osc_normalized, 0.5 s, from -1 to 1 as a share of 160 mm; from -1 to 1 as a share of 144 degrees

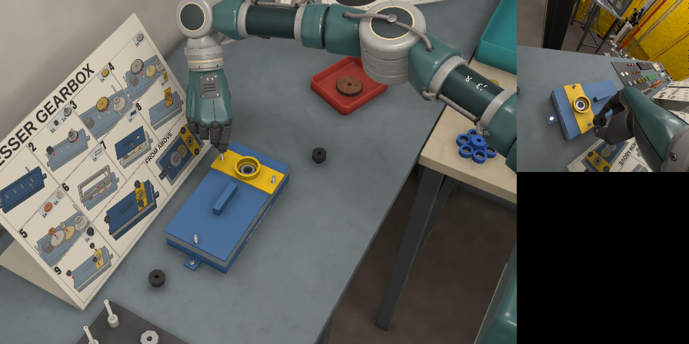R 621 -166 108, 0 1 -100, -61 79 1, 11, tips 15 29 124, 15 65 125, 7 45 63, -10 43 56, -22 42 51. Base. Camera 171 486 1043, 30 -53 -79, -87 -50 0

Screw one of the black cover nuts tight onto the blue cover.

[0.005, -0.001, -0.038, 0.000, 0.000, 0.000, 1.00, 0.000, 0.000, 0.000, 0.000, 0.000, 0.000, 0.000, 0.000, 0.000, 0.000, 0.000, 0.000, 0.000, 0.000, 0.000, 0.000, 0.000, 0.000]
